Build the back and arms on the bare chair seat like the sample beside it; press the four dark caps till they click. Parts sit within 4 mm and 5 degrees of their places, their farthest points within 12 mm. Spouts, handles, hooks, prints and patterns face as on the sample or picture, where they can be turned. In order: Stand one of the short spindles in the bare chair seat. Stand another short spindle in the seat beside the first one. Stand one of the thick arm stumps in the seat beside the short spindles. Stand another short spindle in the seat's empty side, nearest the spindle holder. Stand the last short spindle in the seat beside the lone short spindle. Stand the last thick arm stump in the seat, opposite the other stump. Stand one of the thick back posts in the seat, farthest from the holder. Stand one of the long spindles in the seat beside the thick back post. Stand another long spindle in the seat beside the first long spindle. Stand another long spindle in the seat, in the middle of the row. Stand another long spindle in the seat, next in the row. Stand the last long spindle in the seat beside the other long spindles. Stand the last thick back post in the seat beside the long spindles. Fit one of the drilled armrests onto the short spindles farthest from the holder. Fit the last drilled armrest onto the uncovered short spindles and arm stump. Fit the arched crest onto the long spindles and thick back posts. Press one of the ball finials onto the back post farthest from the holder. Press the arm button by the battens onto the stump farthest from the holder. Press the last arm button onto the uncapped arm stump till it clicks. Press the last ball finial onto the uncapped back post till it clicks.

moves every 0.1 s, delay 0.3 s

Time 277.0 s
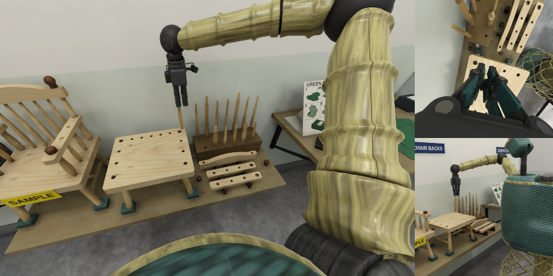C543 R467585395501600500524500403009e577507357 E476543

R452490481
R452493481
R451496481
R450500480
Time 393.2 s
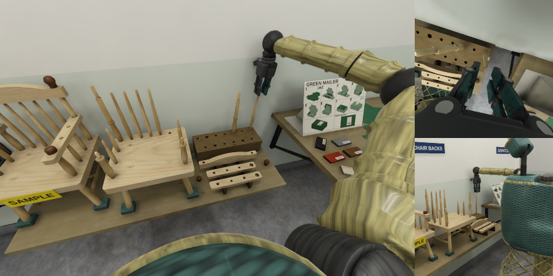C543 R573599445500600500597500524027e637549343 E476543

R498521500
R499517499
R500513499
R500506499
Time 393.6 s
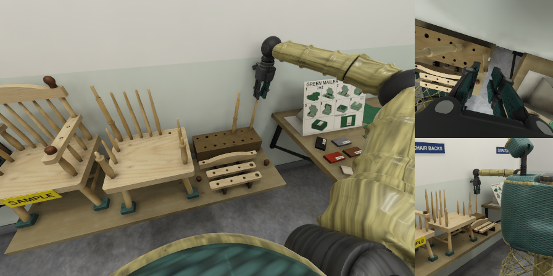C543 R573607446500600499597500523027e637551344 E476543

hold
hold
R499499499501500500473
hold
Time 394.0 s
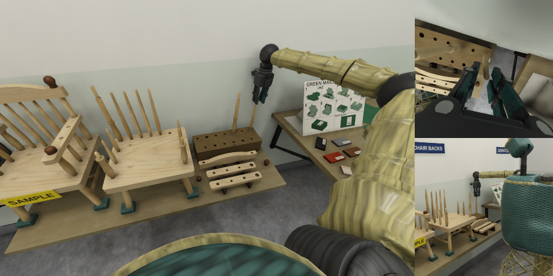C543 R573612445500600499597500523027e637552344 E476543

hold
hold
hold
hold
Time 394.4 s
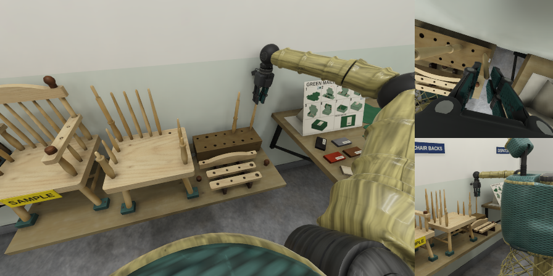C543 R573612445500600500597500523009e638553343 E476543

R499497500
R499488500
R499476499
R497464496
R494456493
